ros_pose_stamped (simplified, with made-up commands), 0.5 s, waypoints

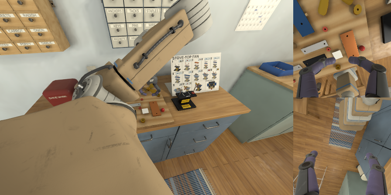R 295 -182 255, 0 0 -100, 0 100 0, 126, tips 0 -74 146, 0 74 147. L 263 489 117, 0 -6 -100, 84 -53 3, 30, tips 0 23 131, 0 -23 131. Base. Head 65 42. Camera 54 76 521, 31 67 -67, 91 -42 0
right_pose: {position: {x: 0.2951, y: -0.1818, z: 0.2548}, orientation: {x: -0.001, y: -1.000, z: 0.000, w: 0.001}}
right_gripper: {position: 0.1261}
right_thumb: {thumb_x: 0.0000, thumb_y: -0.0744, thumb_z: 0.1461}
right_index: {index_x: 0.0000, index_y: 0.0737, index_z: 0.1467}
left_pose: {position: {x: 0.2631, y: 0.4887, z: 0.1173}, orientation: {x: 0.876, y: 0.482, z: -0.015, w: 0.025}}
left_gripper: {position: 0.0298}
left_thumb: {thumb_x: 0.0000, thumb_y: 0.0234, thumb_z: 0.1306}
left_index: {index_x: 0.0000, index_y: -0.0230, index_z: 0.1310}
base: {forward: 0.0000, left: 0.0000, turn_left: 0.000}
head: {pan: 1.134, tilt: 0.735}

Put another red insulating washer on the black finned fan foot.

right_pose: {position: {x: 0.2950, y: -0.1808, z: 0.2550}, orientation: {x: -0.001, y: -1.000, z: 0.000, w: 0.001}}
left_pose: {position: {x: 0.2052, y: 0.5113, z: 0.0533}, orientation: {x: 0.785, y: 0.619, z: 0.000, w: 0.001}}
left_gripper: {position: 0.0299}
left_thumb: {thumb_x: 0.0000, thumb_y: 0.0232, thumb_z: 0.1303}
left_index: {index_x: 0.0000, index_y: -0.0234, index_z: 0.1309}
base: {forward: -0.0001, left: 0.0002, turn_left: -0.001}
head: {pan: 1.126, tilt: 0.736}
